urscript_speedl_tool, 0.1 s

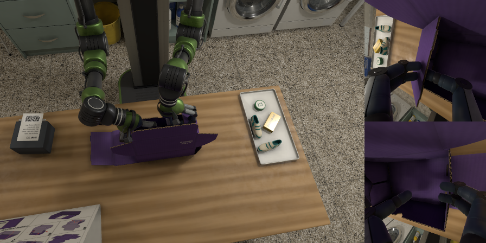R -96 930 359, 37 92 -14, -91 34 -22, 48, tips 0 -33 129, 12 34 131, -12 31 130. L 66 890 401, 53 83 -17, -84 47 -28, 1, tips 0 1 127, 12 -15 129, -12 -20 130. Base. Camera 1010, 5 91 42, 100 -6 0

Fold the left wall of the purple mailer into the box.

speedl(in_tool([0.000, 0.000, 0.000, 0.00, 0.00, 0.00]), a=5) # right
rq_move(148) # right
set_thumb([0.000, 0.000, 0.000]) # right
set_index([0.000, 0.000, 0.000]) # right
set_middle([0.000, 0.000, 0.000]) # right
speedl(in_tool([-0.007, -0.052, 0.071, 0.25, 0.01, 0.01]), a=5) # left
rq_move(255) # left
set_thumb([0.000, 0.000, 0.000]) # left
set_index([0.000, 0.000, 0.000]) # left
set_middle([0.000, 0.000, 0.000]) # left
set_base([0.000, 0.000, 0.00])
